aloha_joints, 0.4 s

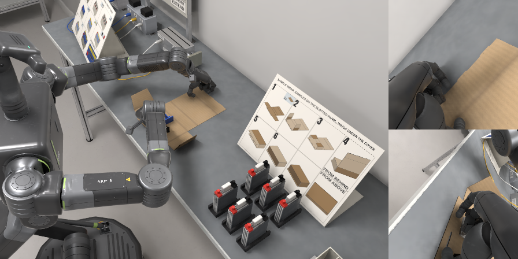R joints 84 6 -89 91 90 -51 -39, 383 174 4, 23 12 -96, -43 90 1, 35, tips 15 12 111, 15 80 112, 6 44 74, -10 40 66, -22 39 59. L joints 62 40 -45 79 42 -79 34, 622 316 4, -6 -1 -100, -98 -18 6, 35, tips 15 -12 111, 15 -81 112, 6 -43 74, -10 -41 66, -21 -40 59. Torso joints 271. Base. Camera 324 -851 1055, 15 67 -72, 97 -23 0
[1.082, 0.696, -0.778, 1.380, 0.736, -1.385, 0.600, 0.36, 0.015, -0.012, 0.111, 0.015, -0.081, 0.112, 0.006, -0.043, 0.074, -0.010, -0.041, 0.066, -0.021, -0.040, 0.059, 1.469, 0.104, -1.555, 1.593, 1.575, -0.893, -0.677, 0.36, 0.015, 0.012, 0.111, 0.015, 0.080, 0.112, 0.006, 0.044, 0.074, -0.010, 0.040, 0.066, -0.022, 0.039, 0.059, 0.271, 0.000, 0.000, 0.000]

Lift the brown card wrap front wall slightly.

[1.070, 0.705, -0.775, 1.408, 0.736, -1.393, 0.615, 0.36, 0.015, -0.012, 0.111, 0.015, -0.081, 0.112, 0.006, -0.044, 0.074, -0.010, -0.041, 0.065, -0.021, -0.040, 0.059, 1.461, 0.102, -1.564, 1.585, 1.569, -0.891, -0.681, 0.38, 0.017, 0.013, 0.112, 0.015, 0.086, 0.114, 0.006, 0.044, 0.074, -0.010, 0.040, 0.066, -0.021, 0.039, 0.059, 0.271, 0.000, 0.000, 0.000]
